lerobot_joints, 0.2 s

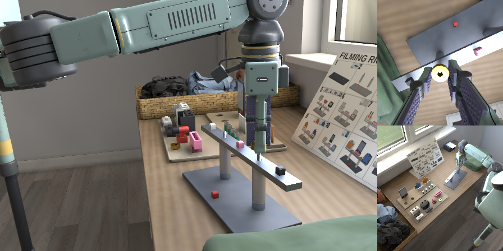R joints 76 98 -82 79 -84 99 -159, 703 -346 154, 1 0 -100, 30 95 0, 27. Torso joints 604. Base. Camera 464 -927 376, 17 94 -29, 98 -19 -5
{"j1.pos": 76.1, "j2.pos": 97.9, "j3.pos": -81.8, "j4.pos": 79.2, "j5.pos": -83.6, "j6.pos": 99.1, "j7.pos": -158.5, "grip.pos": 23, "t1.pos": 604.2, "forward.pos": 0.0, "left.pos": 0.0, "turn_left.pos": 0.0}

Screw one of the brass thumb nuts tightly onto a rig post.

{"j1.pos": 76.1, "j2.pos": 97.7, "j3.pos": -82.0, "j4.pos": 79.3, "j5.pos": -83.7, "j6.pos": 98.9, "j7.pos": -158.5, "grip.pos": 15, "t1.pos": 604.2, "forward.pos": -0.2, "left.pos": 0.1, "turn_left.pos": 0.0}
